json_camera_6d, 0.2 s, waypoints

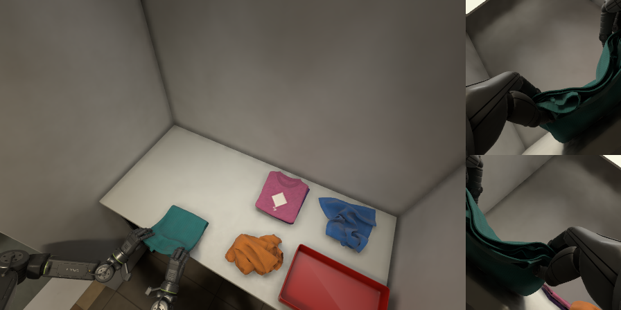R -207 382 975, 22 -38 90, 11 -91 -41, 4, tips 14 32 103, 17 49 106, 4 49 105, -11 43 102, -24 44 92. L -337 328 1020, 60 -22 77, -31 82 48, 3, tips 13 -29 106, 20 -44 106, 2 -45 107, -11 -38 102, -23 -40 92. Base. Camera 1069, -1 -62 -78
{"right": {"position": [-0.207, 0.382, 0.975], "rotation": [-0.969, -0.192, 0.157, 0.114, -0.907, -0.406], "gripper": 0.004, "thumb": [0.014, 0.032, 0.103], "index": [0.017, 0.049, 0.106], "middle": [0.004, 0.049, 0.105], "ring": [-0.011, 0.043, 0.102], "little": [-0.024, 0.044, 0.092]}, "left": {"position": [-0.337, 0.328, 1.020], "rotation": [0.739, 0.525, -0.423, -0.310, 0.821, 0.479], "gripper": 0.003, "thumb": [0.013, -0.029, 0.106], "index": [0.020, -0.044, 0.106], "middle": [0.002, -0.045, 0.107], "ring": [-0.011, -0.038, 0.102], "little": [-0.023, -0.040, 0.092]}, "base": [0.000, 0.000, 0.000]}

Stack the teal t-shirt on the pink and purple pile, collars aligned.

{"right": {"position": [-0.204, 0.374, 0.970], "rotation": [-0.969, -0.189, 0.161, 0.117, -0.918, -0.378], "gripper": 0.000, "thumb": [0.015, 0.051, 0.095], "index": [0.017, 0.036, 0.100], "middle": [0.004, 0.042, 0.102], "ring": [-0.011, 0.043, 0.103], "little": [-0.023, 0.044, 0.092]}, "left": {"position": [-0.335, 0.321, 1.016], "rotation": [0.739, 0.524, -0.424, -0.327, 0.829, 0.453], "gripper": 0.000, "thumb": [0.016, -0.059, 0.093], "index": [0.016, -0.028, 0.099], "middle": [0.004, -0.036, 0.102], "ring": [-0.010, -0.039, 0.102], "little": [-0.023, -0.040, 0.092]}, "base": [0.000, 0.000, 0.000]}
